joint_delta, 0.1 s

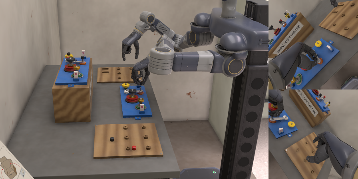R joints 74 70 -57 110 78 -89 1, 447 -301 114, 0 0 -100, 91 42 0, 40, tips 15 9 124, 15 84 125, 7 44 74, -10 40 66, -21 39 60. L joints 8 96 -91 108 58 -85 87, 411 -66 63, 0 1 -100, -96 26 0, 8, tips 15 -35 124, 23 -59 125, 6 -56 125, -10 -43 56, -22 -41 51. Torso joints 487. Base. Camera 587 1461 693, -9 -91 -40, -100 9 2

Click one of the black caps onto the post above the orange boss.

R501499500501500500498499t500500500i500500500m500500499r500500500l500500500 L502498498502496502502492t501488496i499507497m500505498r500501500l501500500 B500500500
